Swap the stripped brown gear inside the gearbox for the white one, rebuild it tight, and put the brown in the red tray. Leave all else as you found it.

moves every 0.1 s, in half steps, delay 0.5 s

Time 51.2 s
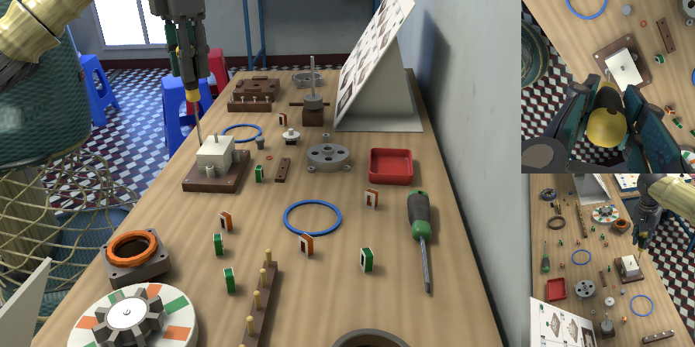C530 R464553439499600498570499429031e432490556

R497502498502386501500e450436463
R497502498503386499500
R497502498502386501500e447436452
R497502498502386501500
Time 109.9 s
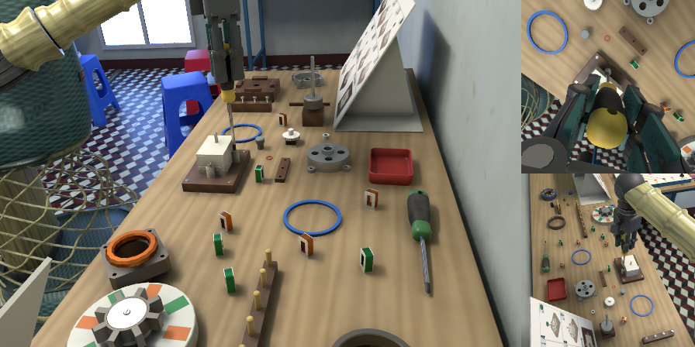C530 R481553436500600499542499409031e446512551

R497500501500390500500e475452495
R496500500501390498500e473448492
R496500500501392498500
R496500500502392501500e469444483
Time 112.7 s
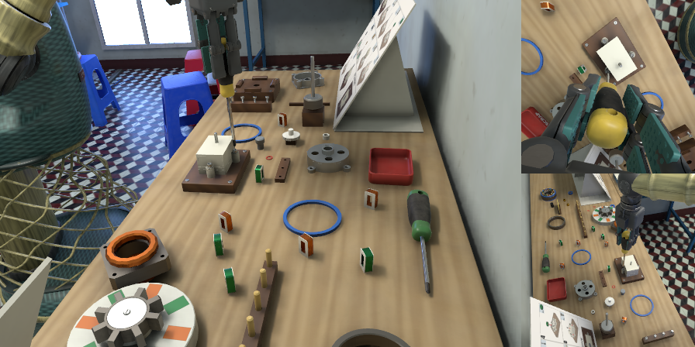C530 R479551435502600500474500597031e423472540

R503498504502610501500e533554518
R502498501500608500500
R503500502500608500500e531556515
R502500501500610500500
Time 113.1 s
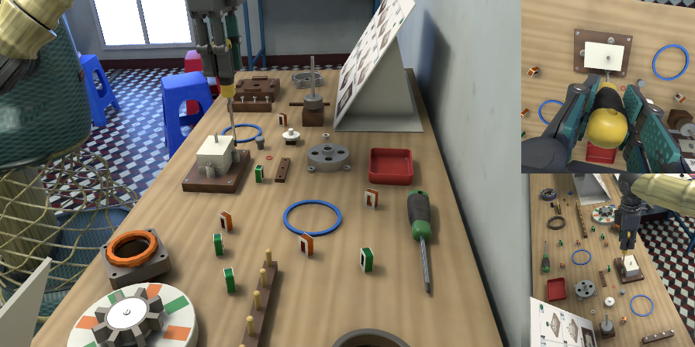C530 R480551436502600500554499584031e432485546

R503500499502610501500e527552506
R503498499502610501500
R501500498500610500500e525548500
R501500498500608500500e525548500
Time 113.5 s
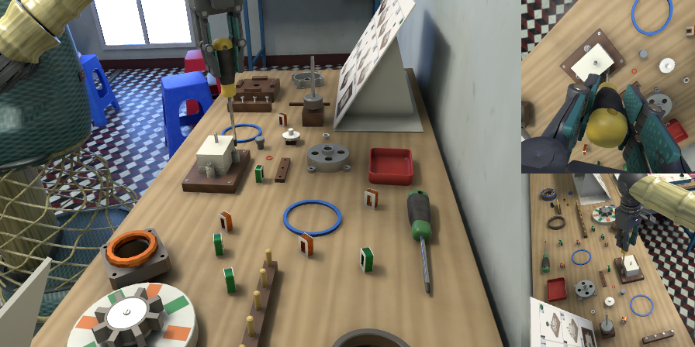C530 R480551437502600499598498518031e438496550

R500500500500608500500e523546496
R499500497500610500500e520540493
R499500497501610498500e519540495
R501498498501592498500
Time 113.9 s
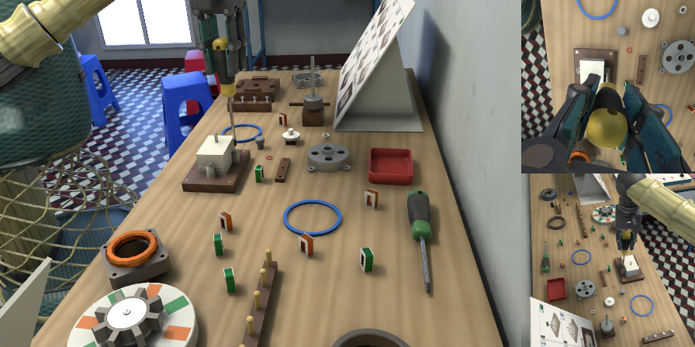C530 R481551436500600499580499440031e444506550

R500500500500550500500
hold
hold
R499498502500500500500
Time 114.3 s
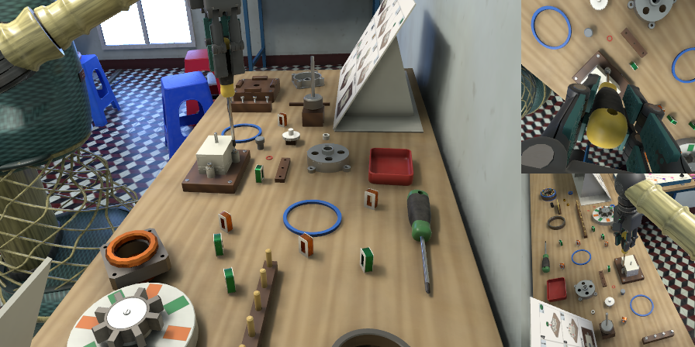C530 R481551436500600500511500401031e448516550

hold
hold
R498498499
R498502499500498500500
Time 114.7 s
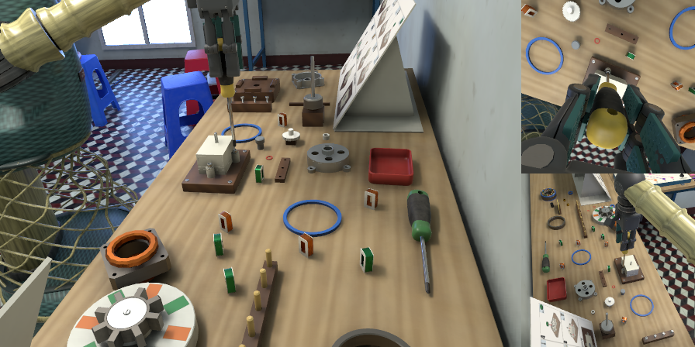C530 R481551436500600500489500401031e449517549

R498512499500492500500e502508501
R499516502500474500500e500506504
R499510502500438500500e493486505
R498500503500408500500e485468506
R496500503500398500500
R498500503500396500500e481460505
R498500503500394500500
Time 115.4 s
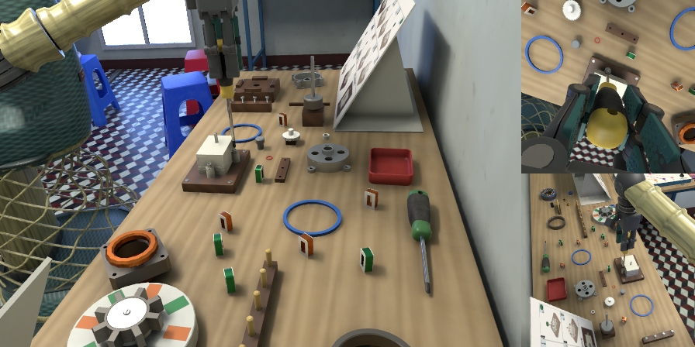C530 R481553435500600500494500400031e449518550

R498500503500392500500e479458500
R497500501502390501500
R497500501502390501500e478454495
R496500500502392501500
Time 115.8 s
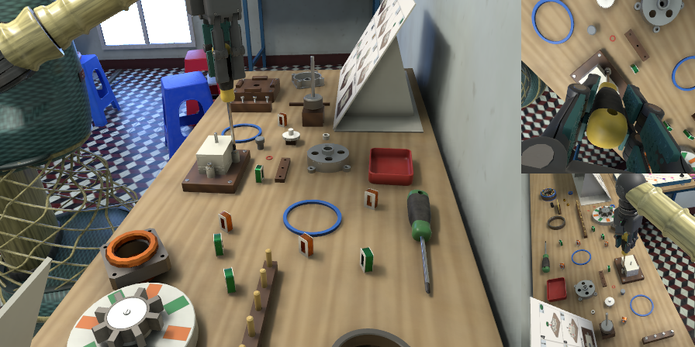C530 R481553436500600499557499418031e446510551

R497500501500392500500e474450490
R496500500502390501500e473450487
R497500498502390501500e472448484
R497500498502392501500e469446481
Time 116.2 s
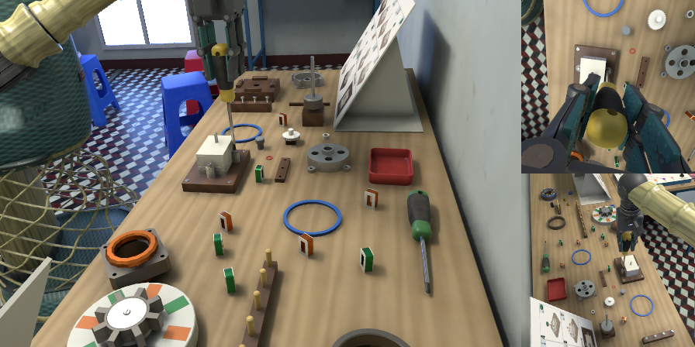C530 R480553436501600498599499485031e441501551

R497502498500392500500e467444477
R497502496500390500500e464444473
R497502496502386501500e464442466
R500502496502386501500e462442461
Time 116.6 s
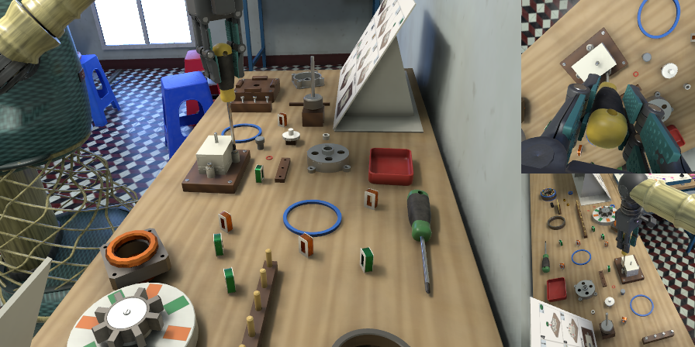C530 R479553436501600499579499561031e435490548

R499502497502386501500e461442460
R501502498502386501500e458444456
R501502498502384501500e456442448
R503502499502384501500e454444443
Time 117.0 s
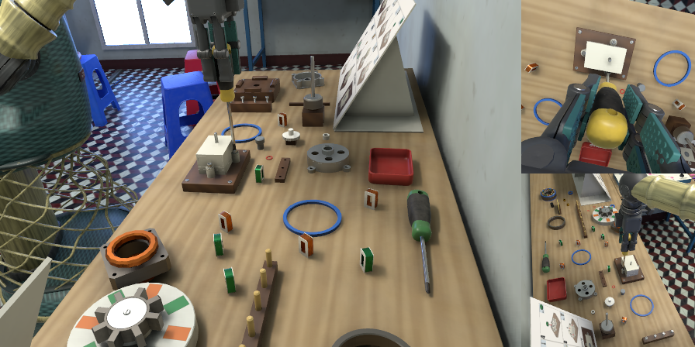C530 R479553436502600499509501600031e427478543

R503502499504386500500e453446437
R503498499503410502500
R500490500502460501500
R497484501502518501500e504504509
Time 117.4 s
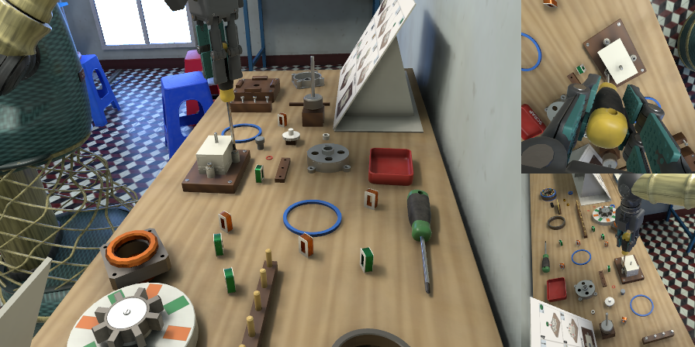C530 R479553435501600499431501572031e418466534

R496486503500570500500e529530539
R499494502500602500500e544548552
R499500502500614500500e550556555
R498500503500616500500
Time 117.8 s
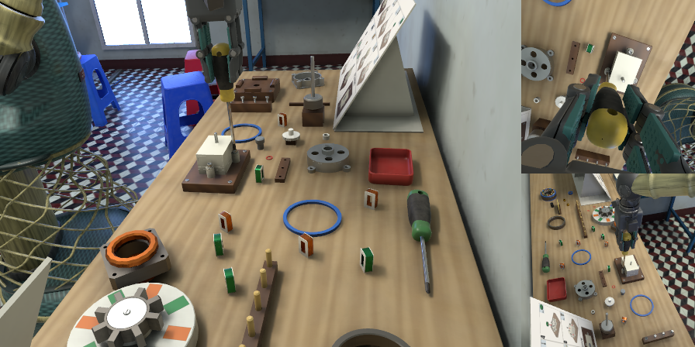C530 R480553435501600500400501508031e411457525

R500498504500616500500e545558546
R500498504500614500500e547562542
R503500504502614501500e544560536
R501500503502612501500e539558529
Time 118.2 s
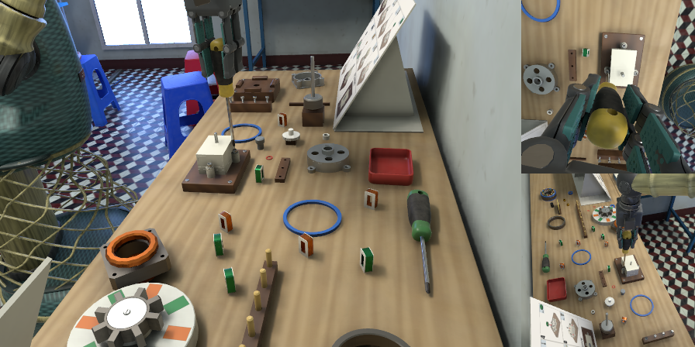C530 R479551435502600501420501559031e418466534

R501498503500612500500
R501500503500610500500e533556523
R501498503502610501500e535558519
R503500502502608501500
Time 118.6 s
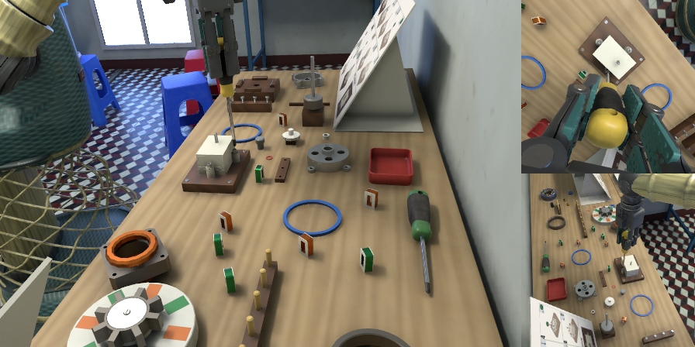C530 R479551436502600500493500600031e428478543

R503500502500608500500e529552514
R502498501500610500500e530554512
R502500501500610500500e528552507
R503500499502610501500e526548503
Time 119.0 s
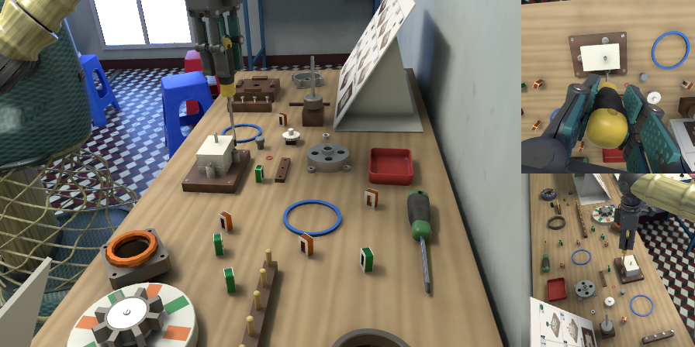C530 R479551436502600499569499572031e435490548

R501500498502608501500e523546499
R501500498500608500500e522544498
R501500498500610500500e522544498
R500498500500610500500e521542496
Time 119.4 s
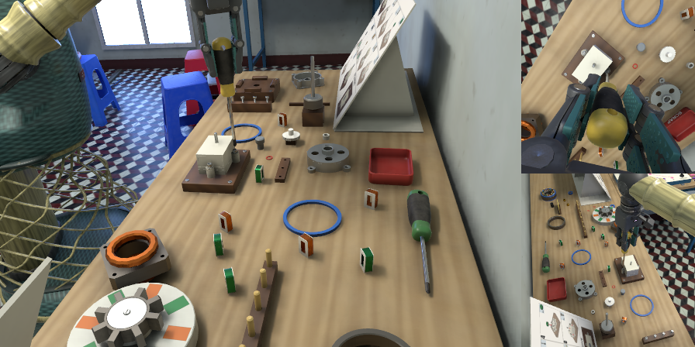C530 R480551437501600499600499499031e441501551

R499500497500610500500e519540495
R499500497501608498500e517538494
R498498499501576498500
R498498499500534500500
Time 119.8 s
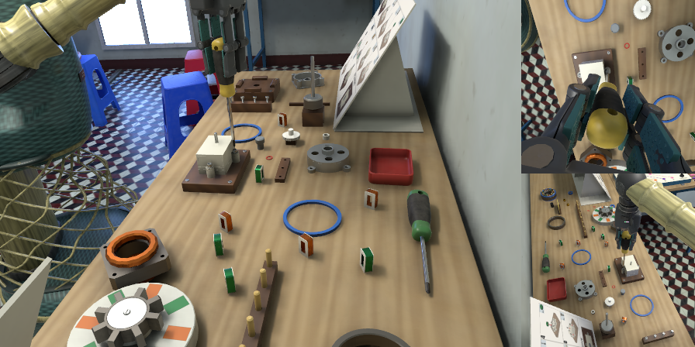C530 R481551436500600499568499427031e446511550

hold
hold
R499500502500498500500
hold
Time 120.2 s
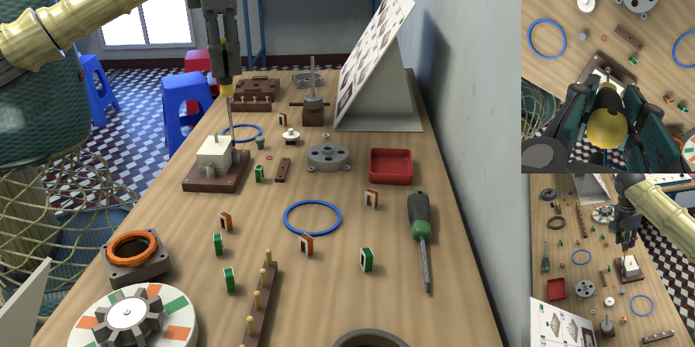C530 R481551436500600500496500400031e450519549

R499502502500498500500
R500510500500494500500
R500516500500476500500e501504503
R499510502500440500500e494490506
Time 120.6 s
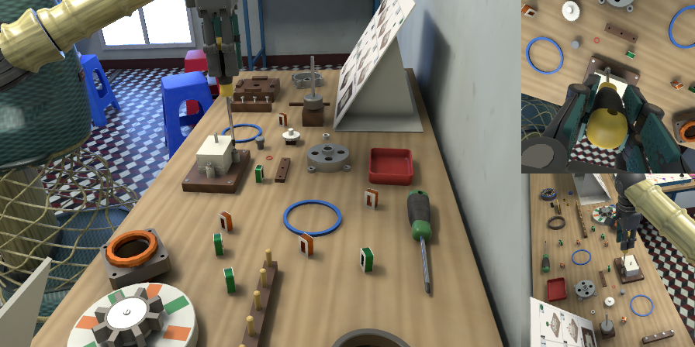C530 R481551435500600500489500401031e450519549

R500502504500410500500e486472508
R498500503500398500500
R498500503500396500500e481460505
R498500503500394500500e482464504
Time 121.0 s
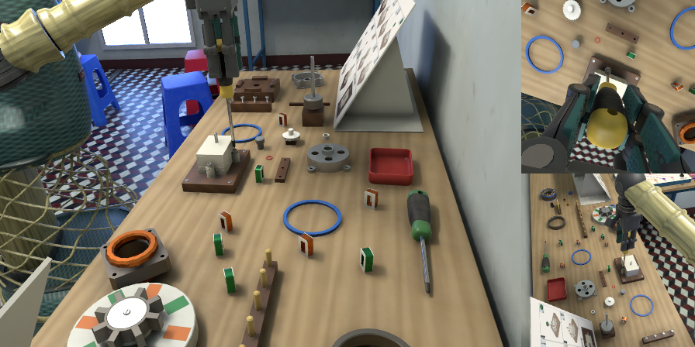C530 R481552435500600500493500400031e450519549

R498500503500392500500
R497500501502392501500e479454497
R496500500502392501500
R497500501502390501500e476452494
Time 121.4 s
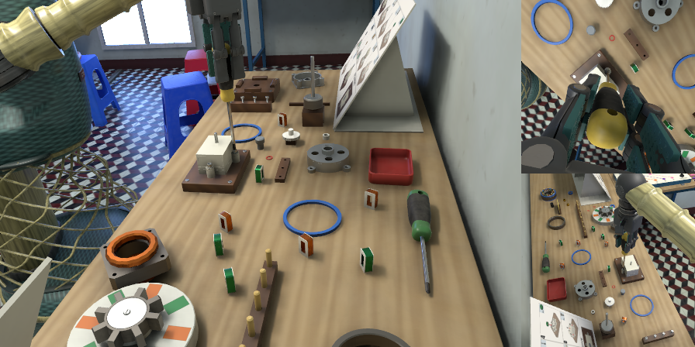C530 R481553436500600499556499417031e446512551

R495500502500390500500e476454494
R496500500500392500500
R497500498502390501500e472446484
R497500498502390501500
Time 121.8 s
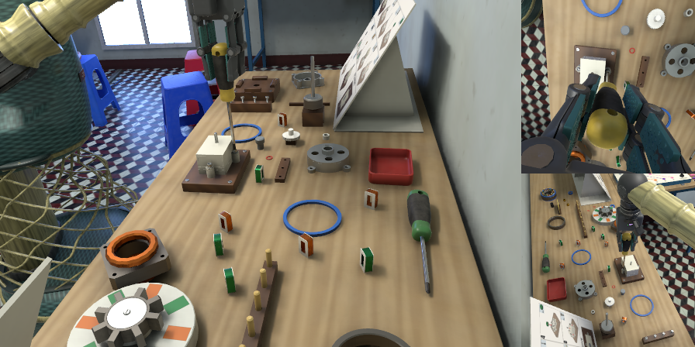C530 R480553436501600499598499482031e441502551

R497502496500392500500e470448479
R498502499500390500500e470450476
R499502497500388500500e465446472
R499502497502386501500e464442466
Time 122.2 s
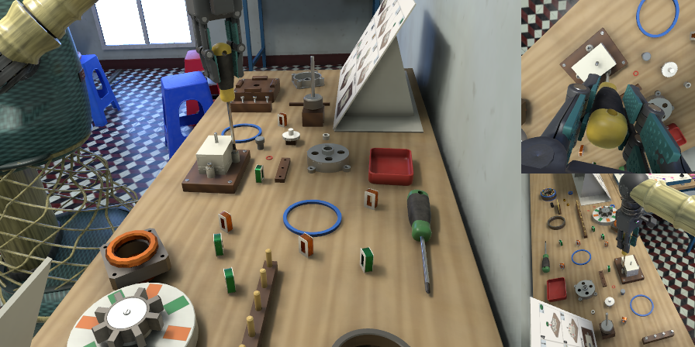C530 R479553436502600499580499560031e436491549

R500502496502384501500
R502502497502384501500e458442456
R501502498502386501500
R503502499502386501500e456446451
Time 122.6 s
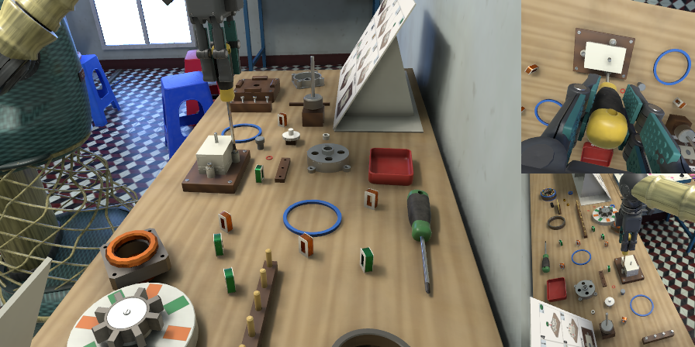C530 R479553436502600499511501599031e429480544

R503502499502386501500e458446444
R503500499502406501500e462456449
R500490500
R497484501503512499500
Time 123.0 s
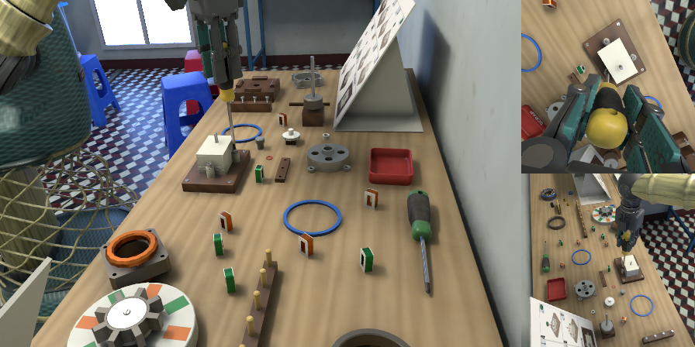C530 R479553435501600500432501573031e420467536

R497486501502566501500e527528529
R499494502502600501500e548550549
R501500503500612500500e551558553
R498500503500616500500e546558549
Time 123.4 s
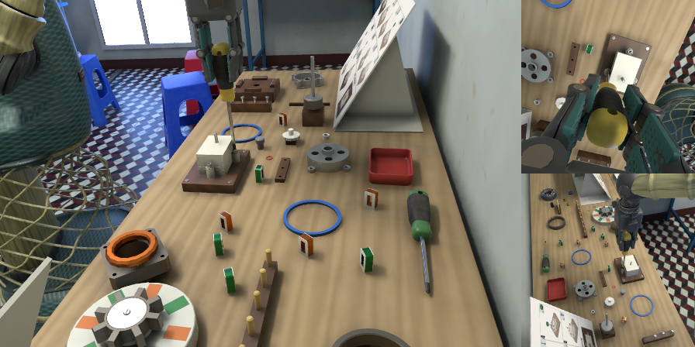C530 R480553435501600500400501509031e412459527

R496498503500616500500e545558543
R500498504500614500500e543558538
R502500505502614501500e541560534
R500500504502614501500
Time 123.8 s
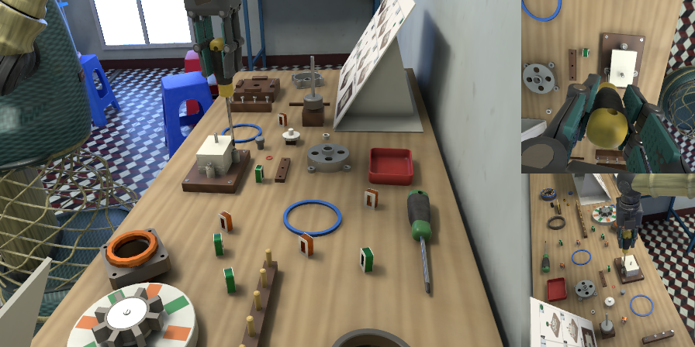C530 R480551435501600501418501558031e420467535

R501498503500612500500e537556525
R501498503500610500500e536558522
R503500504500608500500e533556518
R503500502502608501500e529554514
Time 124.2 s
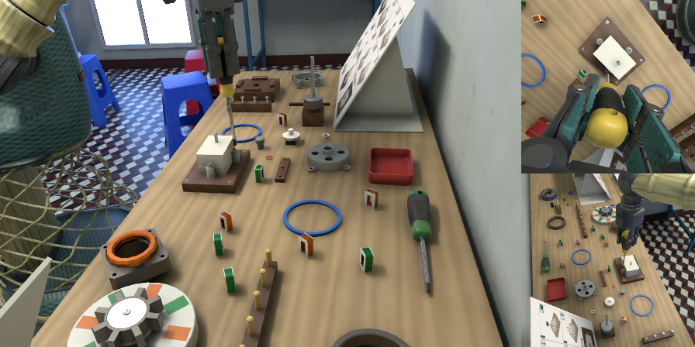C530 R479551436502600500490500600031e429480544

R503500502502610501500
R503500502500610500500e527550508
R502498501500608500500e528552507
R502500501500608500500
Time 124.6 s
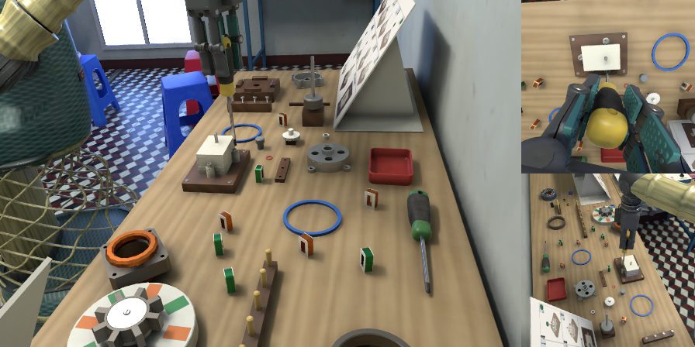C530 R479551436502600499567499574031e436492549

R501502498501610498500e523546499
R501498498501610498500e524548497
R501500498500610500500
R501500498502610501500e520540493
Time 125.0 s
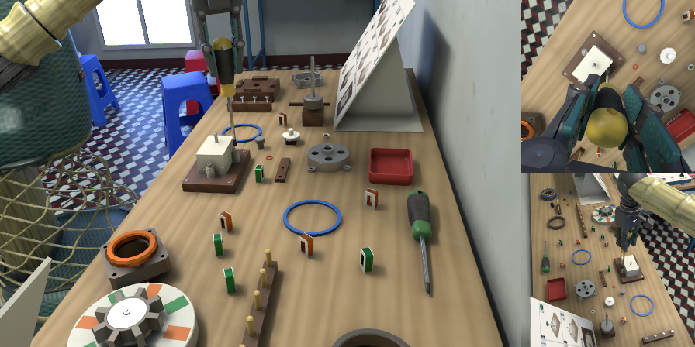C530 R480550437501600499600499502031e442503551

R499498497501608498500e521544491
R499500497500606500500
R498500499500580500500e512528495
R498498499500538500500
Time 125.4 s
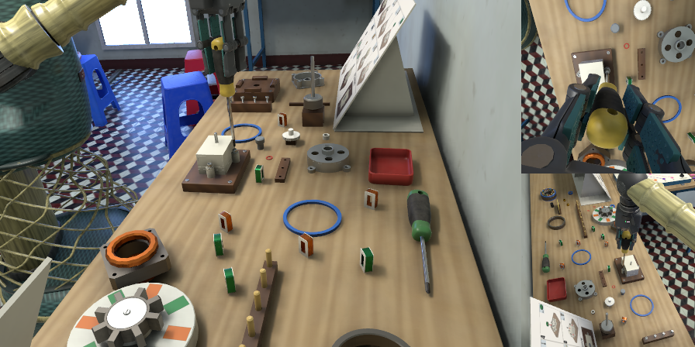C530 R481551436501600499570499428031e446512550

R500500500500510500500
hold
hold
R499506502500494500500
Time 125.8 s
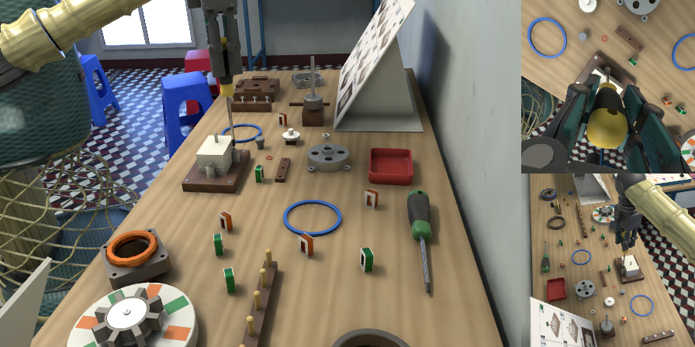C530 R481551436500600500499500400031e450520549

R502514501500482500500
R501512503500448500500e494490506
R498504503500416500500e489476508
R495500504500400500500e484466507
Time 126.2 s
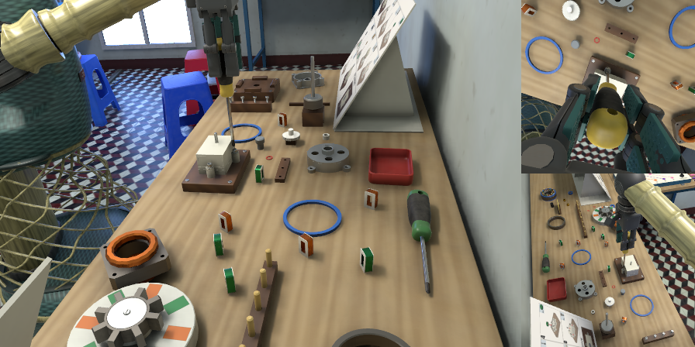C530 R481551435500600500489500401031e450520549

R496500503500396500500e483462506
R499500502501396503500
R499500502499396502500e480458503
R496500503500394500500e480460503
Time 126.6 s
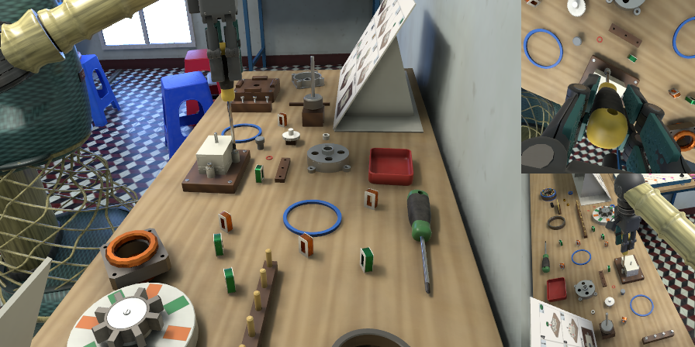C530 R481553436500600499516499401031e449518550

R495500502501392498500e478456499
R496500500502392501500
R496500500502392501500e477452492
R496500500502390501500
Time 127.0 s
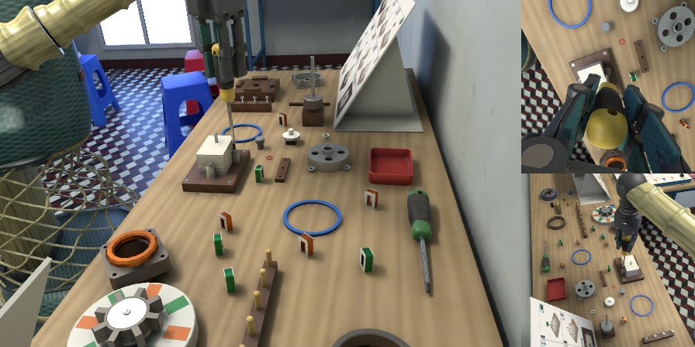C530 R481553436500600499581499441031e445509551

R497500501500390500500e474450490
R496500500500392500500e473452487
R497500498500392500500e473450483
R499500497500390500500
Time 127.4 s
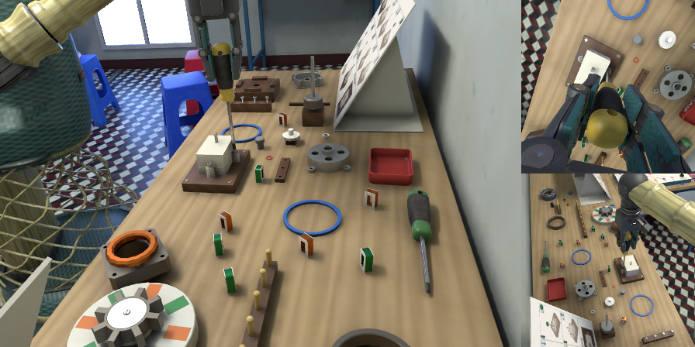C530 R480553436501600499599499517031e440499550

R499500497500388500500e466444474
R499500497500386500500e467448473
R499500497500386500500
R499500497500386500500e460442464
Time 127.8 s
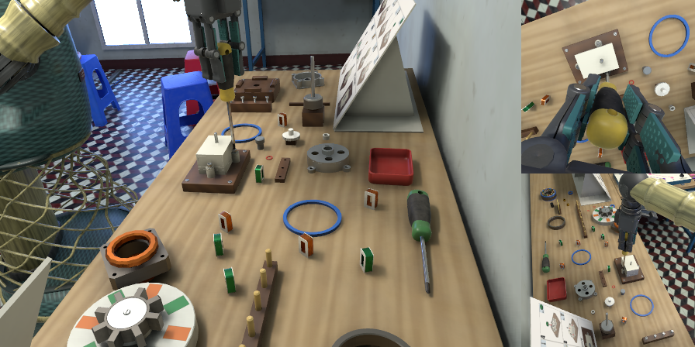C530 R479553436502600499555499583031e434488548

R501500498500386500500
R503498499500386500500e458446456
R503496499500384500500e455446452
R501492498500390500500e455448450
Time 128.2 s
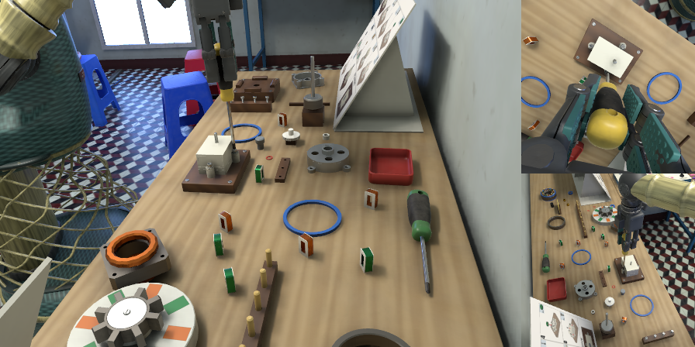C530 R479553435502600500475500597031e426476541

R500490500500422500500e464462462
R500490500500456500500e477478476
R502490501500474500500e487488486
R502486501500480500500e489490491
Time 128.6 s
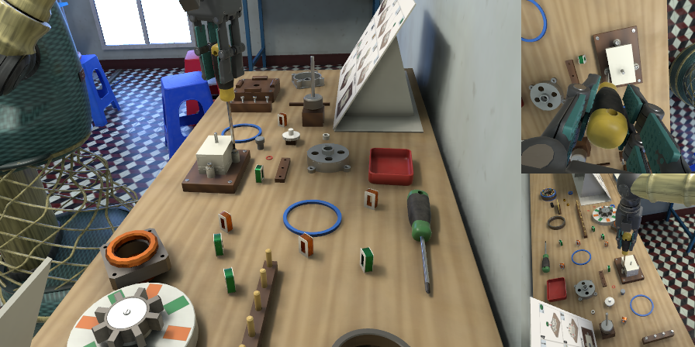C530 R479553435501600500410501544031e417464532

R499478502e489492496
R497470501e491492500
R498460499500506500500e492494502
R499458497503514499500e496498503
